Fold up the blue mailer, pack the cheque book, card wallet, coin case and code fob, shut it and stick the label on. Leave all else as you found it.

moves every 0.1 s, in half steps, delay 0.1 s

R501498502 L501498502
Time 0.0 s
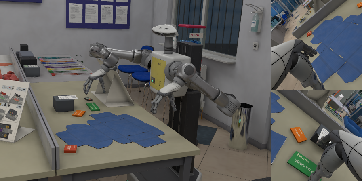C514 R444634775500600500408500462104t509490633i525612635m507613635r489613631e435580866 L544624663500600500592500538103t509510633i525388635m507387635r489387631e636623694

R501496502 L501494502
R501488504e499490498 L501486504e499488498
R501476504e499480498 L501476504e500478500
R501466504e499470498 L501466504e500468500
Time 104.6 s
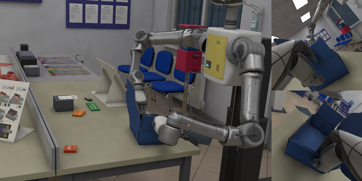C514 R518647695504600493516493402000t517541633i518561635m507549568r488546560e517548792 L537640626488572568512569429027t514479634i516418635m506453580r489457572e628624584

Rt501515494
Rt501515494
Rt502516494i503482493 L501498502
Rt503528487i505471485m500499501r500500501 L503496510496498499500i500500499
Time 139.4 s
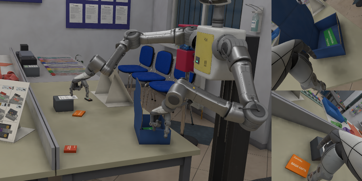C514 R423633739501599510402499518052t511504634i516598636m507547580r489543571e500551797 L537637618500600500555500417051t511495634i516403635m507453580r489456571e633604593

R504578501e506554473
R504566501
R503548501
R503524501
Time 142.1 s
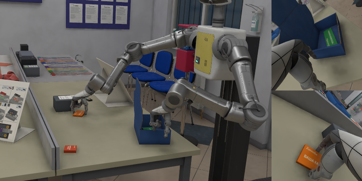C514 R423658740500600509402498519037t512512634i516583636m507547580r489543571e503568790 L537637618500600500555500417051t511495634i516403635m507453580r489456571e633604593

R503484501t501518498r500500497
R501462502t501518498i501483497m500500497r500500497
R501436502t501518498m500500497r500500497e489456512
R503424501t501518498m500500497r500500497e488446514
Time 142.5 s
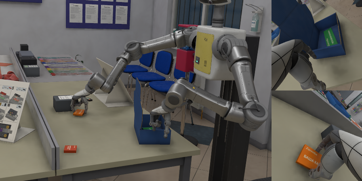C514 R423655740500600510402498519034t512513634i517581635m507547576r489543567e503566791 L537637618500600500555500417051t511495634i516403635m507453580r489456571e633604593

R503420501t501518498m500500497r500501497
R503422501t501518498m500500497r500501497
R504420501501498497500t501518498m500500497r500501497
R510420497t501518498m500500497
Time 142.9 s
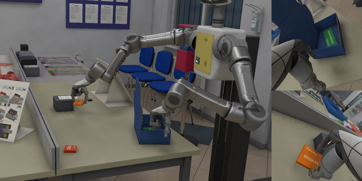C514 R423638739500600509402498519034t512513634i516581635m507547572r489544563e501555796 L537636618500600500555500417051t511495634i516403635m507453580r489456571e633605593

R529424484500496500500t501518498m500501498r500501498e498448513
R551428469500492500500t501518498m500501498
R569436459500490500500t501518498m500501499r500502499
R581444451499488498500t501518498m500501499
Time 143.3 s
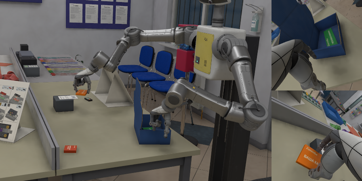C514 R429622736499600510401498515035t512513634i516581635m507547569r489545561e500544800 L537636618500600500555500417051t511495634i516403635m507453580r489456571e633604593

R587446449499486498500t501518498
R588446447501486497500t501518498e497464490
R586448447501488497500t501518498e496466482
R586448447499488498500t501518498e496468482
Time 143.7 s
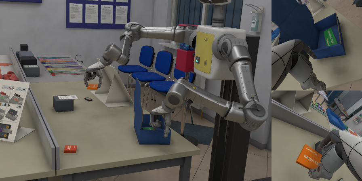C514 R445611726498600509400497506035t512513634i516581635m507548568r489547560e501536801 L537637618500600500555500417051t511495634i516403635m507453580r489456571e633604593

R587448449499486498500t501518498e497470478
R586444447501486497500t501518498e496468468
R588448447501488497500t501518498e496470461
R588446447499488498500t501518498e497466459
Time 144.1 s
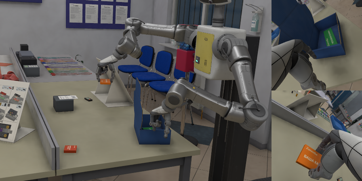C514 R463600714497600509400498497035t512513634i516581635m507548568r489547560e500529797 L537637618500600500555500417051t511495634i516403635m507453580r489456571e633604593

R586446447499486498500t501518498
R588446447499486498500t501518498
R588446448501486497500t501518498
R588446447502486499500t501518498
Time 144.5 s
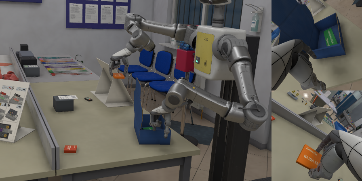C514 R484587701497600509401498486035t512513634i516581635m507548568r489547560e500522789 L537637618500600500555500417051t511495634i516403635m507453580r489456571e633604593

R588446447500488500500t501518498e506460435
R586446447499488498500t501518498e510456438
R587444449499486498500t501518498
R587448449499486498500t501518498
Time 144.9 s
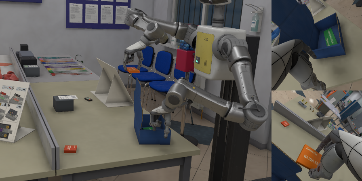C514 R502576689496600509403498476035t512513634i516581635m507548568r489547560e501513775 L537637618500600500555500417051t511495634i516403635m507453580r489456571e633604593

R587460445499484498500t501518498
R584480441500482500500t501518498
R568524444500480500500t501518498
R551568448499478498500t501518498
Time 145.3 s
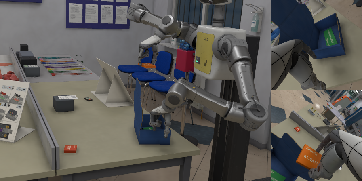C514 R518568678495600508406498466035t512513634i516581635m507548568r489547560e505507760 L537637618500600500555500417051t511495634i516403635m507453580r489456571e633604593

R531594459499478498500t501518498e497564453
R521602466498480501500t501518498e498568461
R517606467498480501500t501518498e499574465
R517606467497480499500t501518498e498578473
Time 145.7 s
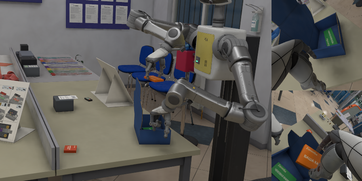C514 R529585666494599508413498450035t512513634i516581635m507548568r489547560e505518748 L537637618500600500555500417051t511495634i516403635m507453580r489456571e633604593

R514604470497482499500t501518498e501578477
R512604477498484501500t501518498e503576478 Le494500500
R508600487498490501500t501518498e505574484 Le496498499
R504596494498494501500t501518498e506572487
